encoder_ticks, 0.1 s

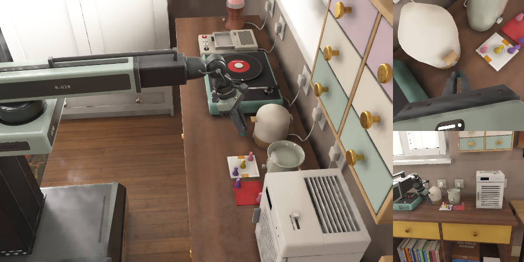R joints -3 126 -15 -69 35, 791 -24 41, 37 -22 -90, -50 -87 1, 11. Torso joints 532. Camera 559 -1020 996, 5 72 -69, 100 -7 -1
2016,126,1879,1265,2451,11,532

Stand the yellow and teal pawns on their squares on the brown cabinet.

2002,92,1806,1343,2495,0,532
